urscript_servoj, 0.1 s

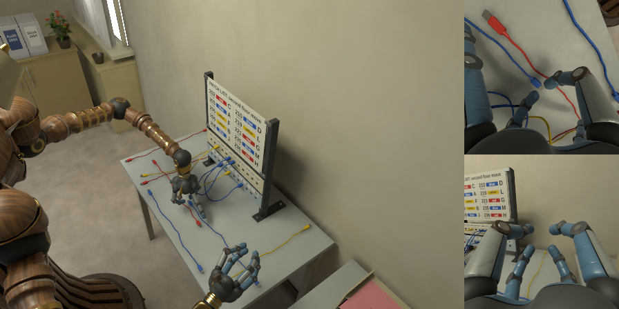R joints 85 81 -128 111 80 47 122, 704 -386 1050, 88 41 26, 46 -56 -68, 50, tips 0 -35 179, 34 0 179, 0 35 179, -35 0 179. L joints 40 79 -106 104 75 -77 82, 635 137 818, 0 0 -100, -97 -25 0, 21, tips 0 20 163, 146 0 158, 0 -20 163, -146 0 158. Torso joints 322. Base. Camera 374 -921 2049, 33 68 -65, 91 -42 2
servoj([1.4777, 1.4222, -2.2339, 1.9397, 1.4004, 0.8252, 2.1248]) # right
rq_move(190) # right
set_thumb([0.000, -0.035, 0.179]) # right
set_index([0.034, 0.000, 0.179]) # right
set_middle([0.000, 0.035, 0.179]) # right
set_ring([-0.035, 0.000, 0.179]) # right
servoj([0.6983, 1.3821, -1.8540, 1.8179, 1.3097, -1.3502, 1.4274]) # left
rq_move(228) # left
set_thumb([0.000, 0.020, 0.163]) # left
set_index([0.146, 0.000, 0.158]) # left
set_middle([0.000, -0.020, 0.163]) # left
set_ring([-0.146, 0.000, 0.158]) # left
set_torso([0.322])
set_base([0.000, 0.000, 0.0000])

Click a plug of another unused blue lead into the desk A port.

servoj([1.4787, 1.4226, -2.2331, 1.9425, 1.4018, 0.8236, 2.1227]) # right
servoj([0.6970, 1.3678, -1.8626, 1.7872, 1.3014, -1.3309, 1.3684]) # left
set_thumb([0.000, 0.020, 0.162]) # left
set_index([0.145, 0.000, 0.158]) # left
set_middle([0.000, -0.021, 0.162]) # left
set_base([0.000, 0.000, -0.0002])
